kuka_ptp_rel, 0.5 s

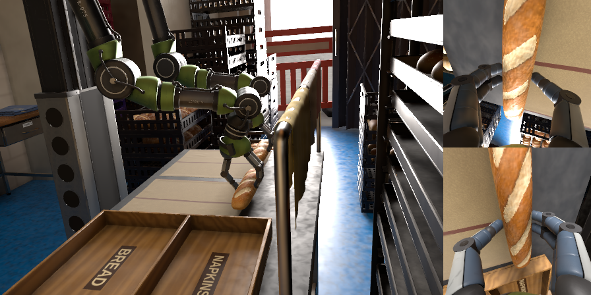R joints -17 9 72 8 -106 17, 476 -96 57, 24 0 -97, 97 0 24, 43, tips 0 -32 145, 12 29 146, -12 29 146. L joints 2 2 80 -1 -109 -2, 455 235 57, 24 0 -97, -97 0 -24, 46, tips 0 32 145, 12 -31 146, -12 -31 146. Torso joints 825. Base. Camera 716 -1063 470, -29 91 -29, 96 28 -8

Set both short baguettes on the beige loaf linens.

R: PTP_REL {A1 -2.78, A2 -10.53, A3 12.29, A4 1.31, A5 -1.37, A6 3.14}
R: GRIP(28.6)
L: PTP_REL {A1 0.29, A2 -9.56, A3 10.07, A4 -0.14, A5 -0.56, A6 -0.31}
L: GRIP(30.9)
